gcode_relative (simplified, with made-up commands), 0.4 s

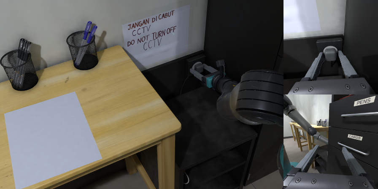R 403 -120 306, -2 100 -7, 100 1 -4, 80. L 587 412 93, 69 68 -24, 71 -71 1, 52. Camera -511 228 994, 67 28 -69, 33 -94 -6

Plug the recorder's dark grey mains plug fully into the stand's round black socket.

T2 G91 G1 X-11.6 Y-10.7 Z1.1 A0.0 B0.0 C0.0 S55.8
